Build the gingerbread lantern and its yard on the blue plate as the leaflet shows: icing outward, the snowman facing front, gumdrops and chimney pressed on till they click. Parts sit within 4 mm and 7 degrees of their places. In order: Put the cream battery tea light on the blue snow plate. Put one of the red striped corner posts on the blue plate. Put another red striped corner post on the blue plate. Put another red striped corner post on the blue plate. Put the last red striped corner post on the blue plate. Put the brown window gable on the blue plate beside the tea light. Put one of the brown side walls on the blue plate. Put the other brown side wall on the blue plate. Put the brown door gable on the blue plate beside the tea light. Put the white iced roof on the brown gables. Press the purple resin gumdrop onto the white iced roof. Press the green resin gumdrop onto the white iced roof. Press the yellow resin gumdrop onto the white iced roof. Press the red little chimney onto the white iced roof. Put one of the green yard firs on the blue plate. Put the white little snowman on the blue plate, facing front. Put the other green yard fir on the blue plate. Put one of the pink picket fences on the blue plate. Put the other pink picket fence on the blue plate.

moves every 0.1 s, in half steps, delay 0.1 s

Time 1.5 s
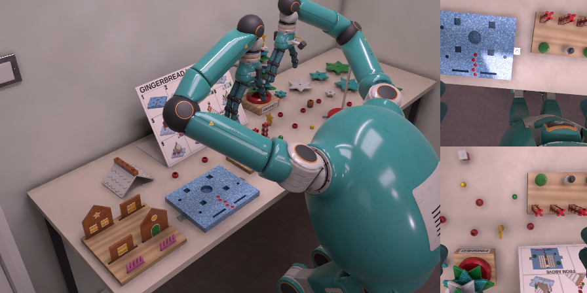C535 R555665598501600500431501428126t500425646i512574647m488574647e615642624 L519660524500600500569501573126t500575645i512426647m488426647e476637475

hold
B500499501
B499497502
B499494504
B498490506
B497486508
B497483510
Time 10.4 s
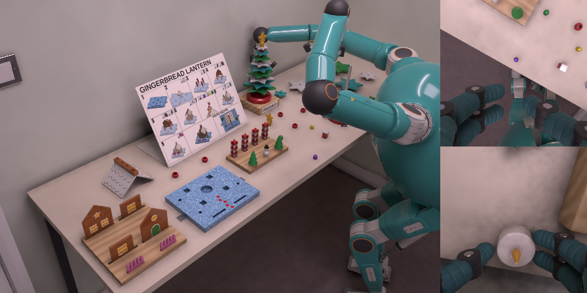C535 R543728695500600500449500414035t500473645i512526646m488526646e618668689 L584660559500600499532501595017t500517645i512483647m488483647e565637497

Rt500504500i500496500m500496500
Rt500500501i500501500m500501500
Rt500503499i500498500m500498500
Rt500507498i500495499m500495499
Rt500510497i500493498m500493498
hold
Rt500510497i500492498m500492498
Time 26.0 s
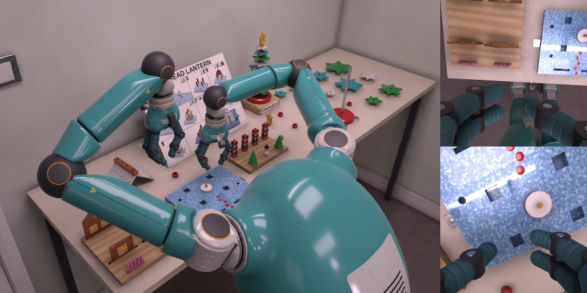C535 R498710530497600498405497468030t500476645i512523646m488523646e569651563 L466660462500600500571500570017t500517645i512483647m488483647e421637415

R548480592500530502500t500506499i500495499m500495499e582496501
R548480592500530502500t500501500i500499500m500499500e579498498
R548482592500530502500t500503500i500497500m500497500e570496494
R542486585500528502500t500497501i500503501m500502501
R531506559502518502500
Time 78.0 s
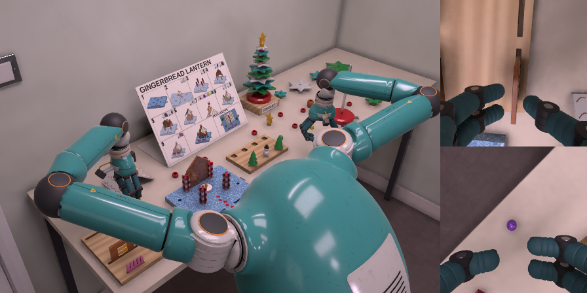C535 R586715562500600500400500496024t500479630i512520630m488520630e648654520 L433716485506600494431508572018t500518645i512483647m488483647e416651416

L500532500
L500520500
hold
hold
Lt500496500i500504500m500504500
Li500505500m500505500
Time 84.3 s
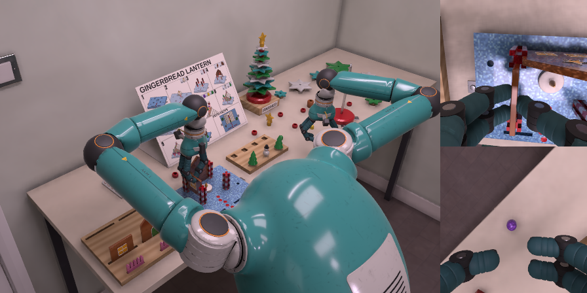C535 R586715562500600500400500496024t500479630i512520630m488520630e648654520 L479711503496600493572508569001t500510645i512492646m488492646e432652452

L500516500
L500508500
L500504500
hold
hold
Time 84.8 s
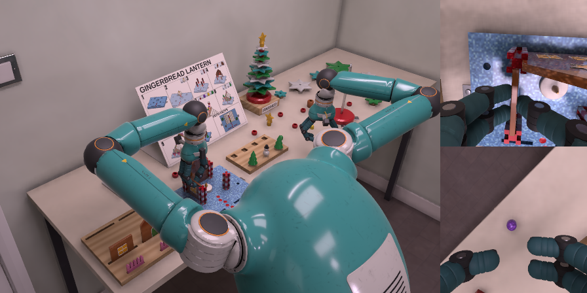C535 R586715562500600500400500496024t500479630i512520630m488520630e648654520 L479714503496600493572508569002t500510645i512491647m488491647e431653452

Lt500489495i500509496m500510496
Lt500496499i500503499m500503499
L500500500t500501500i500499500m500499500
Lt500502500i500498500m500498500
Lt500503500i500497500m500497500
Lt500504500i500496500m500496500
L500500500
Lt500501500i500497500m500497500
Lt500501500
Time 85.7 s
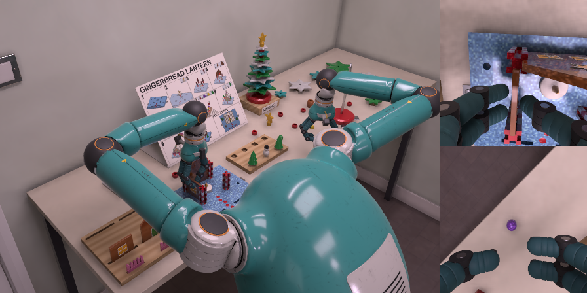C535 R586715562500600500400500496024t500479630i512520630m488520630e648654520 L479714503496600493572508569012t500515645i512486647m488486647e431653452

L500496500
L500490500i500499500m500499500e504486499
L500470500
L498450498500502500500t500502500i500498500m500498500
L489432484500512500500
L475426466500524500500
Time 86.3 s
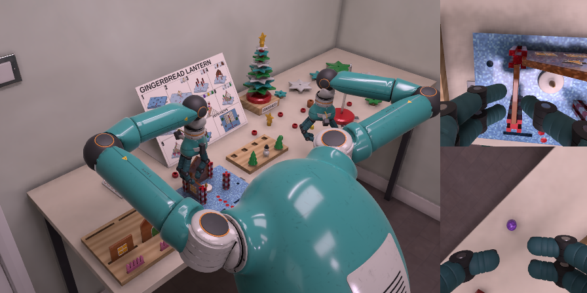C535 R586715562500600500400500496024t500479630i512520630m488520630e648654520 L479708503496600493572508569014t500516645i512485647m488485647e432649451

L458448445500540500500
L447476429500554502500
L441496422500560502500
L439502423500560500500e458512407
L439502423498562500500e463510399
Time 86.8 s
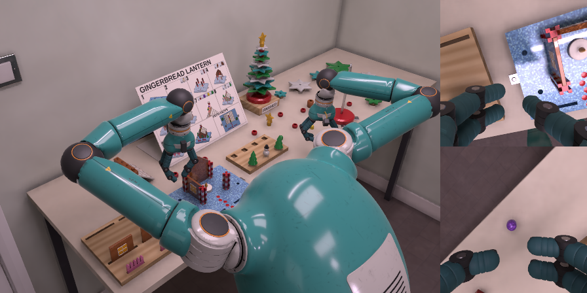C535 R586715562500600500400500496024t500479630i512520630m488520630e648654520 L466697486493600497595508531017t500517645i512484647m488484647e421647429

L439502421498562500500
L439502423500560500500
L439504421500560500500
L439502423500562502500
L439502423500562502500
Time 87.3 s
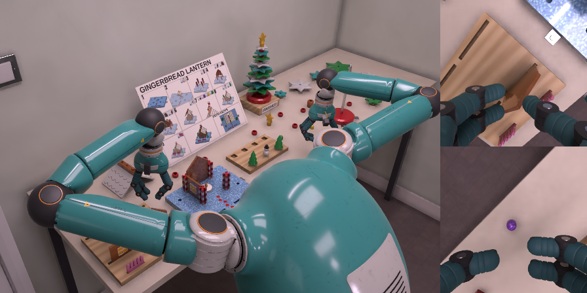C535 R586715562500600500400500496024t500479630i512520630m488520630e648654520 L451698467492600501598508481017t500517645i512484647m488484647e415651405

L439506423500560500500
L442514426500558500500
L453532440500548500500
L467552458500534500500
L481558479500518500500
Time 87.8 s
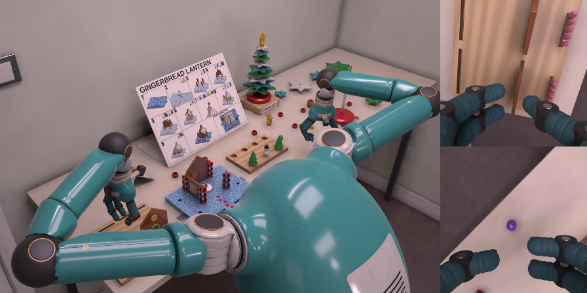C535 R586715562500600500400500496024t500479630i512520630m488520630e648654520 L436703446494600506573508433017t500517645i512484647m488484647e423652369

L492552491500508502500
L498530498
L500510500
hold
L500500500
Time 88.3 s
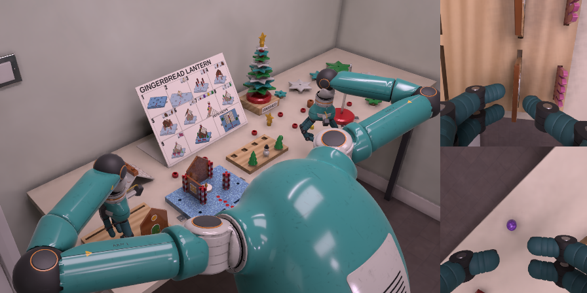C535 R586715562500600500400500496024t500479630i512520630m488520630e648654520 L434712444494600506569509428017t500517645i512484647m488484647e424653367

L500502500
L500516498
L500532498
L498538498
L498534500
L500520500
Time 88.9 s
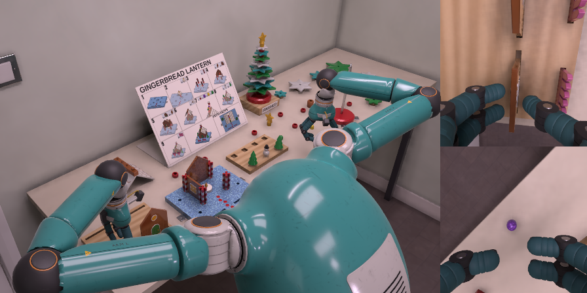C535 R586715562500600500400500496024t500479630i512520630m488520630e648654520 L434718444494600506569508428017t500517645i512484647m488484647e424654368

hold
hold
Lt500496500i500504500m500505500
Li500505500
Lt500495500i500505500m500506500
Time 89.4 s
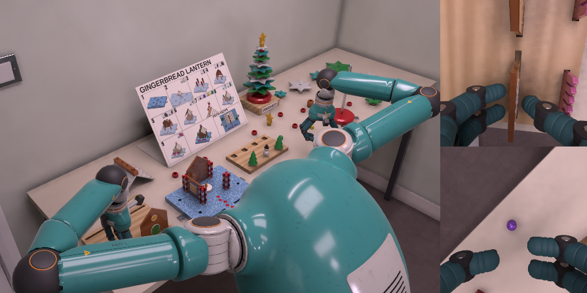C535 R586715562500600500400500496024t500479630i512520630m488520630e648654520 L434720444494600506569509428011t500515645i512486647m488487647e424655368

Lt500495500i500505500m500506500
Lt500496500i500505500m500506500
Lt500495500i500505500m500506500
Lt500499500i500501500m500502499
Lt500494497i500505498m500506497
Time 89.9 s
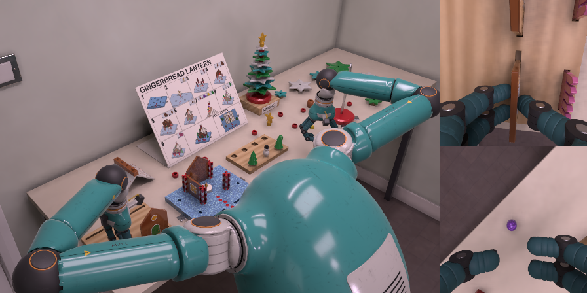C535 R586715562500600500400500496024t500479630i512520630m488520630e648654520 L434720444494600506569509428003t500511646i512491647m488491648e424655368

Lt500488494i500509496m500510495
Lt500483492i500512494m500513494
Lt500484492
L500496500i500512494m500513494
L500474500
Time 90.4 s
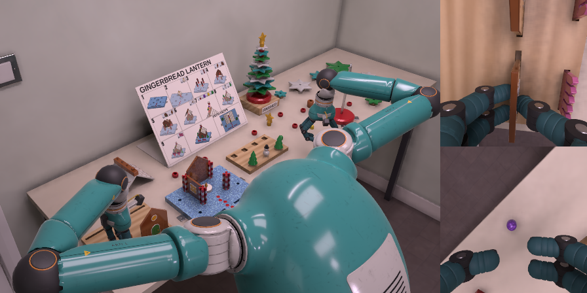C535 R586715562500600500400500496024t500479630i512520630m488520630e648654520 L434720444494600506569509428001t500510645i512492646m488492647e424655368

L500448500
L500420500
L502402502
L508394509500494498500e494484522
L519400521498488498500e483482546
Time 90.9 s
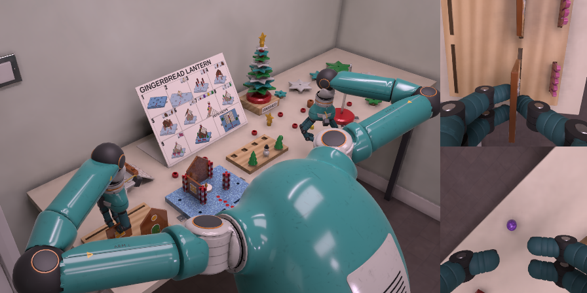C535 R586715562500600500400500496024t500479630i512520630m488520630e648654520 L435698445494600506571509430000t500510645i512492646m488492647e424651369

L538422543498476500500
L554448564498462500500
L565472576500454500500
L570488582500452500500
L570496583500450500500e499476631
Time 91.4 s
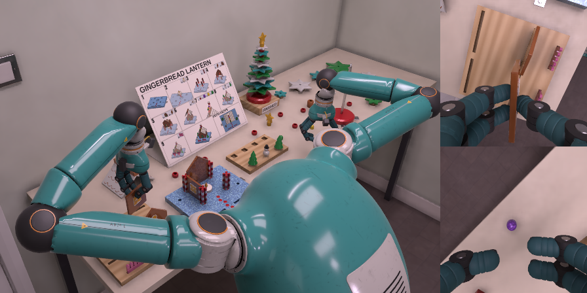C535 R586715562500600500400500496024t500479630i512520630m488520630e648654520 L448685461492600504590509457000t500510645i512492646m488492647e417647398

L571496585500448500500e511470624
L570496583500450500500
L570496582502450500500
L570496583502450500500
L570496583502450500500
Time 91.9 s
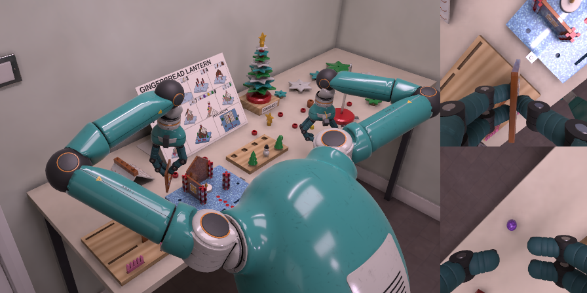C535 R586715562500600500400500496024t500479630i512520630m488520630e648654520 L467684484491600499600509502000t500510645i512492646m488492647e424640430

L568496584502450500500e558474594
L568496582502450500500e563476585
L570496583502450500500e570480583
L570498582500450500500e575484578
L568504582502452502500
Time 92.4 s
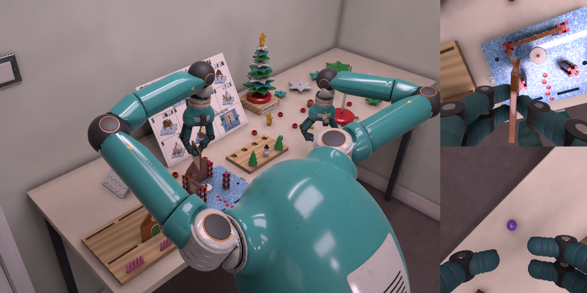C535 R586715562500600500400500496024t500479630i512520630m488520630e648654520 L486683507492600495588509546000t500510645i512492646m488492647e442635454

L562516575502456502500
L549538557502466500500
L530558539502476500500
L514564520502488500500
L506554509502496500500
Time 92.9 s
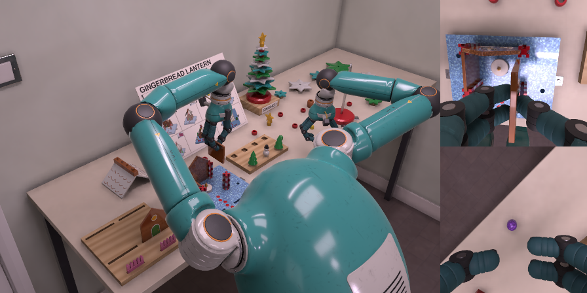C535 R586715562500600500400500496024t500479630i512520630m488520630e648654520 L497694520493600493572510569000t500510645i512492646m488492647e454639467

L500534502
hold
hold
hold
L500502500
L500506500500502498500
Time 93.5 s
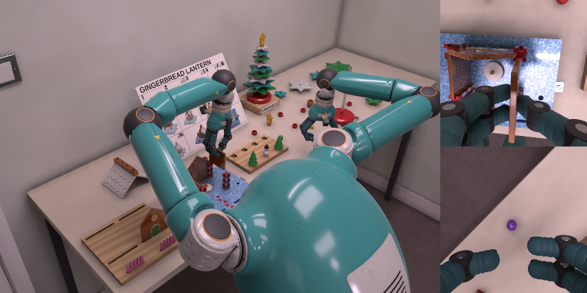C535 R586715562500600500400500496024t500479630i512520630m488520630e648654520 L497699520493600494572509569000t500510645i512492646m488492647e453641467

L500510500502502498500
L500510500
L500508500
L500508500
L500510500
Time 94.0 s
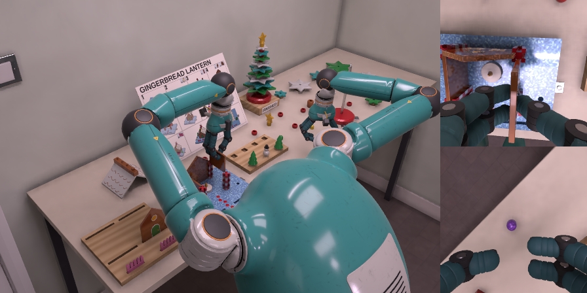C535 R586715562500600500400500496024t500479630i512520630m488520630e648654520 L497701520494600495572508569000t500510645i512492646m488492647e452643467

L500510500
L500510500
L500510500
L500508500
hold
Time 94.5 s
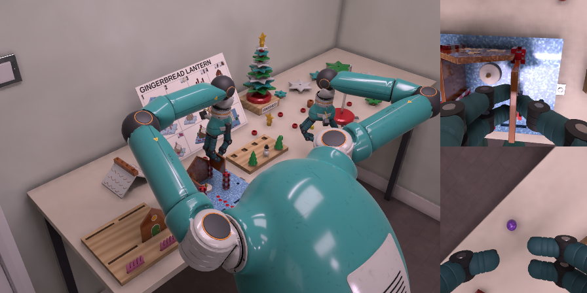C535 R586715562500600500400500496024t500479630i512520630m488520630e648654520 L497704520494600495572508569000t500510645i512492646m488492647e452644468

L500502500
hold
hold
L500514500
L500528500
L500536500
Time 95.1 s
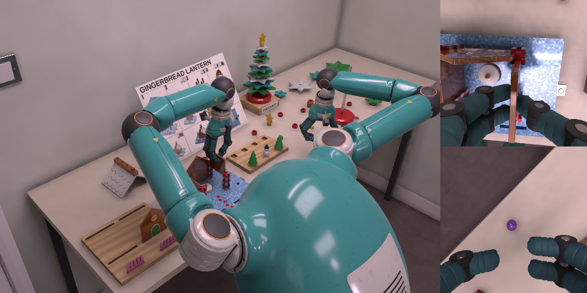C535 R586715562500600500400500496024t500479630i512520630m488520630e648654520 L497706520494600494572508569000t500510645i512492646m488492647e451646468

L502536500
L502534498e498510502
L500530500
L500522500
L500516500
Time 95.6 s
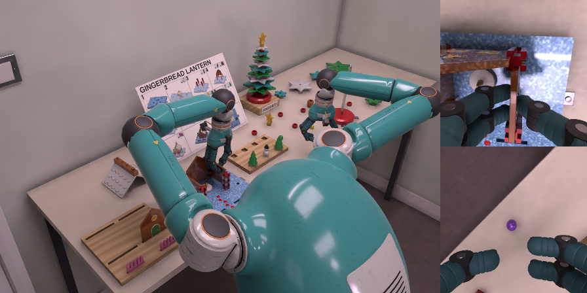C535 R586715562500600500400500496024t500479630i512520630m488520630e648654520 L498715520494600494572508569000t500510645i512492646m488492647e451649469

L500508500
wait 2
Lt500492497i500506498m500507497
Lt500499500i500501500m500501500
Lt500502500i500499500m500499500
Lt500503500i500497500m500497500
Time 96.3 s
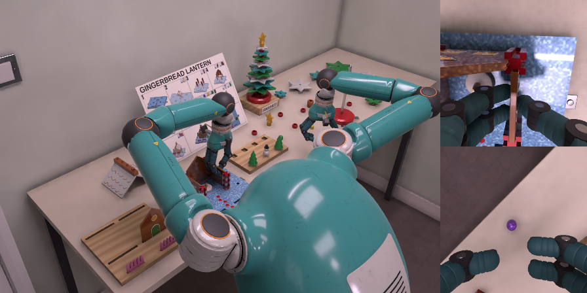C535 R586715562500600500400500496024t500479630i512520630m488520630e648654520 L498716520494600495572508569003t500511646i512491647m488491647e451650469

Lt500503499i500496499m500496499
Lt500503500m500496500
Lt500502500i500497500m500496500
hold
L498498500
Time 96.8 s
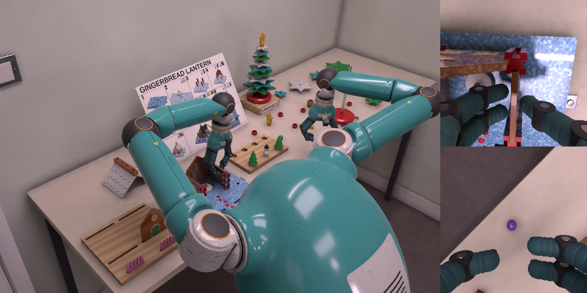C535 R586715562500600500400500496024t500479630i512520630m488520630e648654520 L498716520494600495572508569011t500515645i512487646m488486647e451650469

L498494500
L500482500
L502462500
L491450486500512500500t500503500i500497500m500498500
L472452463500530500500
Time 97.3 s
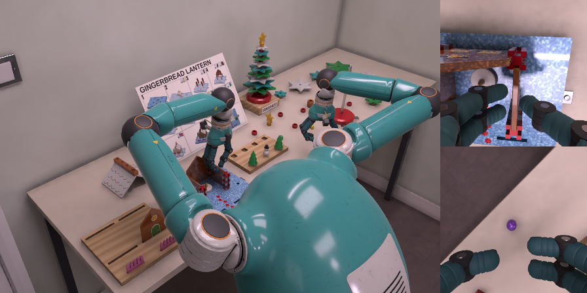C535 R586715562500600500400500496024t500479630i512520630m488520630e648654520 L497709519494600495575508566013t500515645i512486647m488485647e450646468

L455466442498546500500
L445478430498554500500
L441488422498560500500
L441490422498562500500e433496422
L441488422498560500500
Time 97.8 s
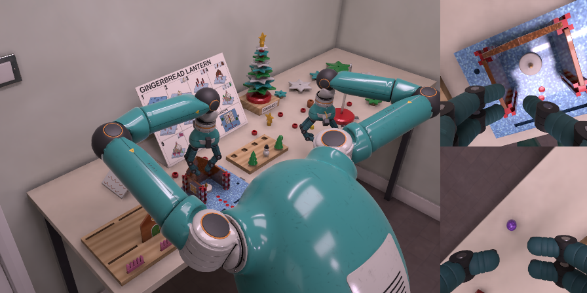C535 R586715562500600500400500496024t500479630i512520630m488520630e648654520 L483703501492600499597508522017t500518645i512483647m488484647e433644451

L441488424498560500500
L439490425498560500500
L439490425500560500500
L441488422500562500500
L441488422498562500500e467508388
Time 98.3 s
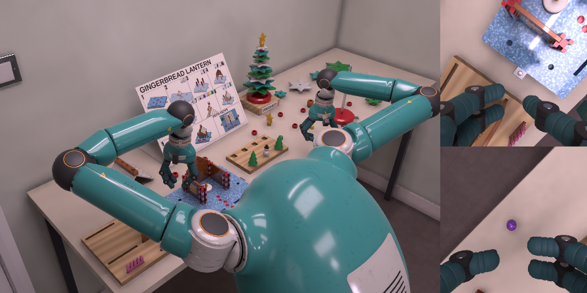C535 R586715562500600500400500496024t500479630i512520630m488520630e648654520 L467700480492600504594509467017t500518645i512483647m488484647e419647425

L442490426498558500500
L445490430498556500500
L456502444498546500500
L474524464498528500500
L489530484498514500500
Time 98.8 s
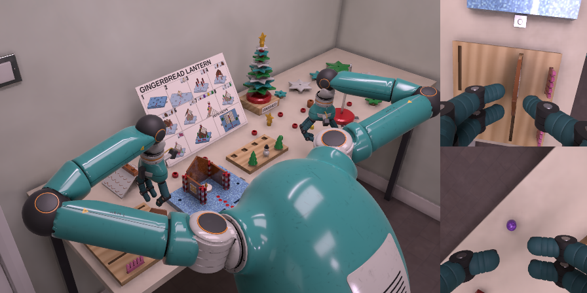C535 R586715562500600500400500496024t500479630i512520630m488520630e648654520 L454701464494600506571508430017t500518645i512483647m488484647e416650400

L495516497
hold
hold
hold
L498520500
L496540501
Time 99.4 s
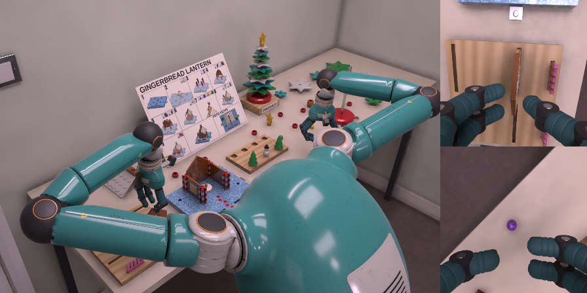C535 R586715562500600500400500496024t500479630i512520630m488520630e648654520 L454703463494600506569508428017t500518645i512483647m488484647e415652399

L498548500
L500542500e498510498
L500526500
hold
hold
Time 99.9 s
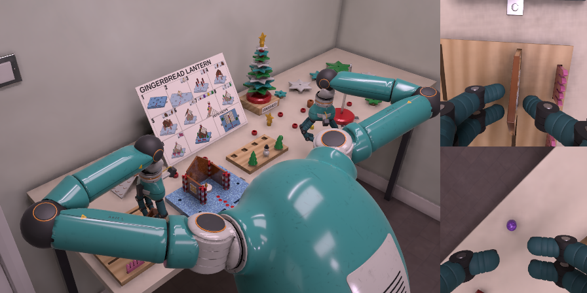C535 R586715562500600500400500496024t500479630i512520630m488520630e648654520 L453713463494600505569508428017t500518645i512483647m488484647e415655399

Lt500496500i500504500m500505500
Lt500495500i500505500m500506500
Li500505500m500506500
Lt500495500i500505500m500506500
Lt500495500i500505500m500506500
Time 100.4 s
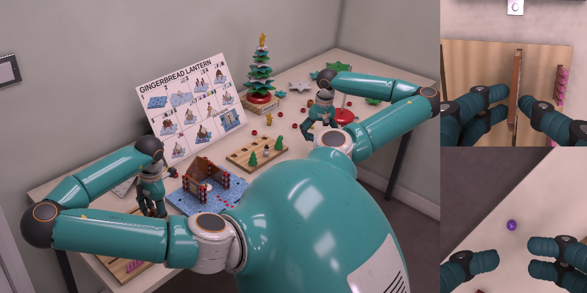C535 R586715562500600500400500496024t500479630i512520630m488520630e648654520 L453712463494600506569508428006t500512645i512489647m488490647e415655399

Lt500495500i500505500m500506499
Lt500501500i500505500m500501499
Lt500496498i500503499m500505498
Lt500489495i500507497m500509496
Lt500483491i500510494m500513494
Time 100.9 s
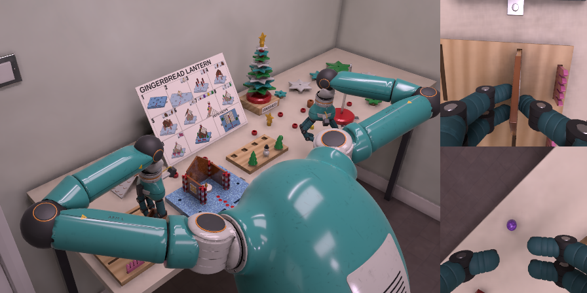C535 R586715562500600500400500496024t500479630i512520630m488520630e648654520 L453712463494600506569508428002t500511646i512492647m488492647e415655399

Lt500483491i500511494m500513494
L500496500t500484492
L502476500m500514494
L502450502
L513426512
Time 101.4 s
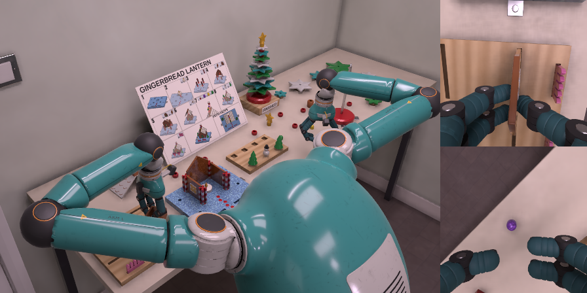C535 R586715562500600500400500496024t500479630i512520630m488520630e648654520 L453707463494600506569508428000t500510645i512492646m488493647e415653399

L526416525
L546426544
L561446559e518462596
L571464569
L574474571500500498500
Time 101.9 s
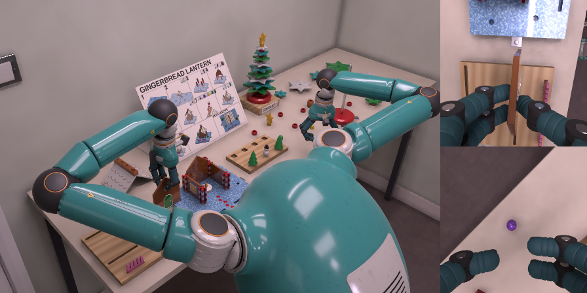C535 R586715562500600500400500496024t500479630i512520630m488520630e648654520 L466690476494600506569508428000t500510645i512492646m488493647e419644419

L574480571
L574480572e549476598
L574480572e558474592
L574480571e560478584
L571490567e561486577
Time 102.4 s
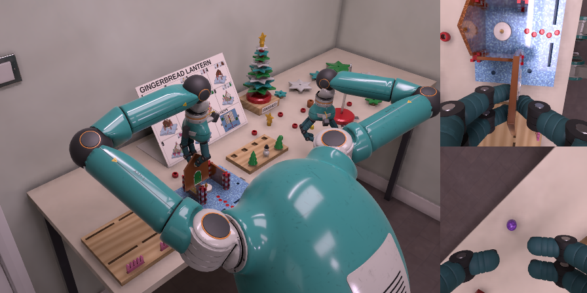C535 R586715562500600500400500496024t500479630i512520630m488520630e648654520 L486685495495600505569507428000t500510645i512492646m488493647e433638446

L562504561e554494564
L541526541
L518540519
L505530503
L500510500
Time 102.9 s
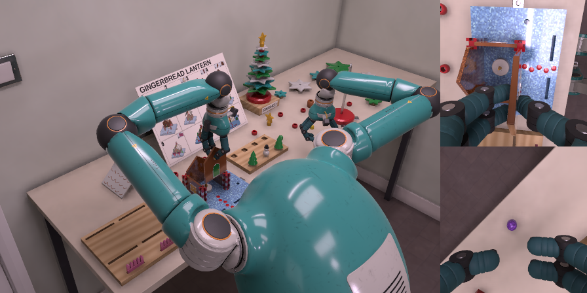C535 R586715562500600500400500496024t500479630i512520630m488520630e648654520 L495691504495600505569507428000t500510645i512492646m488493647e440640456

hold
hold
L500502500500502500500
L500506498501502504500
L500510498
L500510498
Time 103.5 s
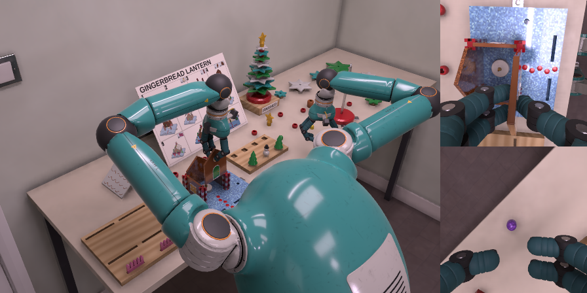C535 R586715562500600500400500496024t500479630i512520630m488520630e648654520 L495692504494600506569508428000t500510645i512492646m488493647e440640456

L500510500
L498510500
L500510500
L500510500
L500510500
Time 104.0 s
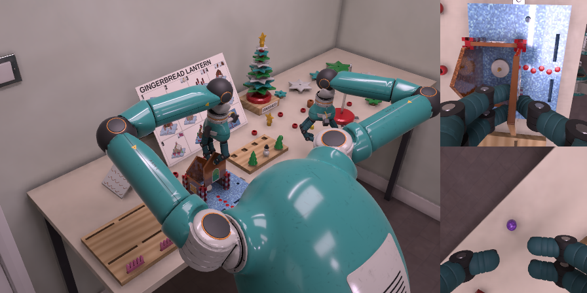C535 R586715562500600500400500496024t500479630i512520630m488520630e648654520 L495694504494600506569508428000t500510645i512492646m488493647e440642457

L500512500
L500508500
L500504500
hold
hold
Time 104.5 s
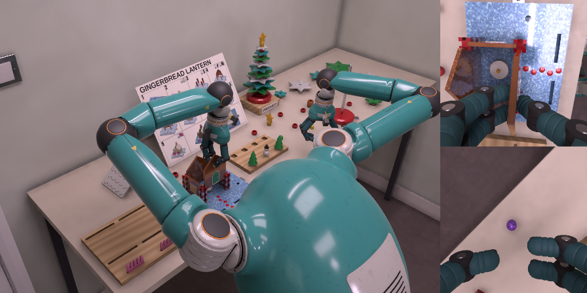C535 R586715562500600500400500496024t500479630i512520630m488520630e648654520 L495696504494600506569508428000t500510645i512492646m488493647e439643457

hold
L500514500
L500528500
L500536500
L498536500
L500534500
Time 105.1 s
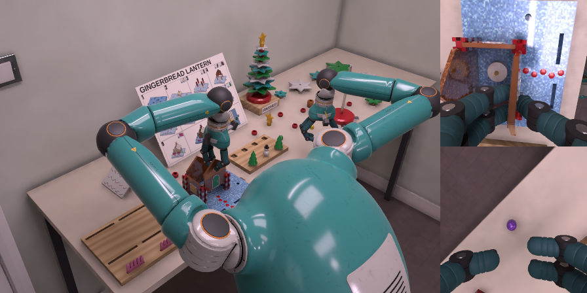C535 R586715562500600500400500496024t500479630i512520630m488520630e648654520 L495702504494600506569508428000t500510645i512492646m488493647e438646458

L500530500502502502500
L500524500
L500516500500500500500
L500508500
hold
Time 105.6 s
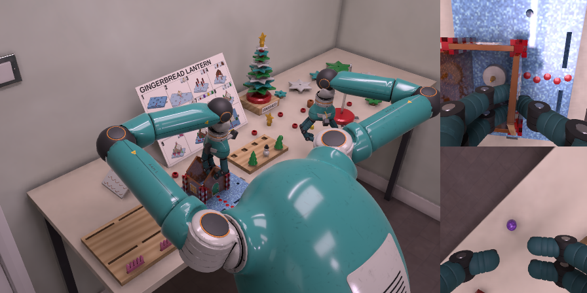C535 R586715562500600500400500496024t500479630i512520630m488520630e648654520 L495709504493600506568509428000t500510645i512492646m488493647e438649459

hold
Lt500488495i500509496m500510496
Lt500496499i500503499m500504499
Lt500501500i500499500m500499500
L500500500t500502500i500498500m500498500
Lt500503500i500497500m500497500
Lt500503500i500496500m500496500
hold
Lm500496500
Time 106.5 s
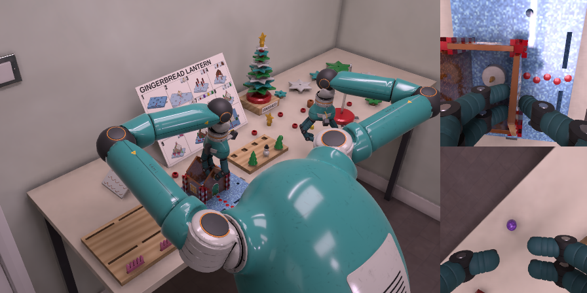C535 R586715562500600500400500496024t500479630i512520630m488520630e648654520 L495709504494600506568509428010t500514645i512487647m488488647e438649458

hold
Lt500501500i500499500m500498499
hold
L500496500
L500490500
L500472500e505478495
